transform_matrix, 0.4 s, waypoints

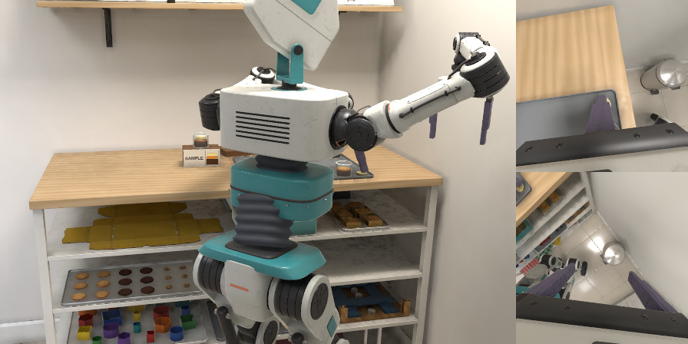R 340 -399 234, 0 0 -100, 0 -100 0, 128. L 580 -28 29, 25 -24 -94, -70 -72 0, 0. Base. Camera -1274 -777 560, 81 53 -27, 55 -84 1
right matrix: 1.000 0.000 0.000 0.340 0.000 -1.000 0.000 -0.399 0.000 0.000 -1.000 0.234; gripper: 0.128
left matrix: 0.674 -0.696 0.246 0.580 -0.653 -0.718 -0.242 -0.028 0.345 0.003 -0.939 0.029; gripper: 0.000
base: 0.000 0.000 0.000

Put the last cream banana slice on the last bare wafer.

left matrix: 0.676 -0.695 0.245 0.587 -0.652 -0.719 -0.241 -0.016 0.344 0.003 -0.939 0.028
